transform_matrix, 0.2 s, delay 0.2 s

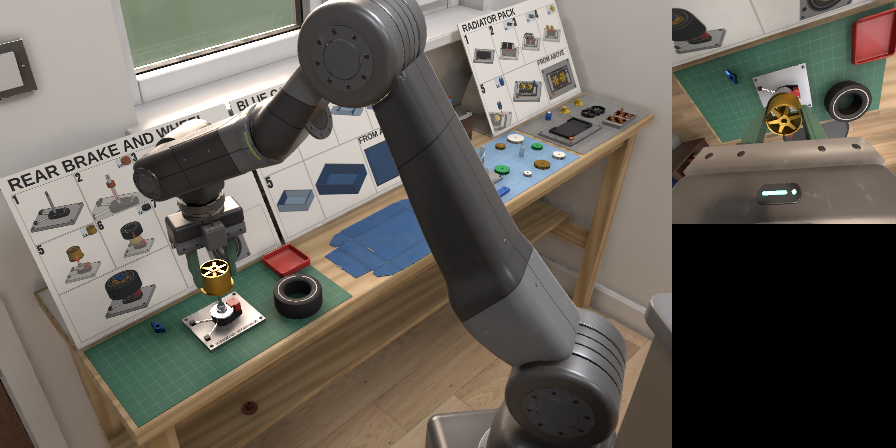R 402 434 109, 0 0 -100, 43 -90 0, 47. Camera -390 294 741, 82 -6 -57, -9 -100 -3
matrix: 0.901 0.434 -0.004 0.402 0.434 -0.901 -0.002 0.434 -0.004 0.001 -1.000 0.109; gripper: 0.047

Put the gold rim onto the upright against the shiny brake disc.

matrix: 0.900 0.436 -0.003 0.402 0.436 -0.900 -0.003 0.434 -0.004 0.001 -1.000 0.101; gripper: 0.037
